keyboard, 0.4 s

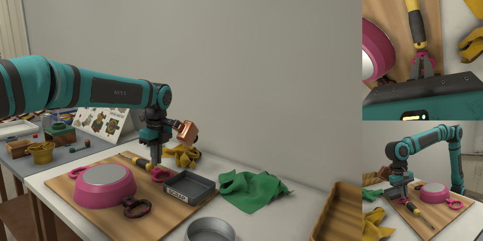R -78 376 769, 0 100 0, 64 0 77, 8. Camera 440, 1 29 96, 100 -2 0

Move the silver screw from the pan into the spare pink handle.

> a1 f4 x1
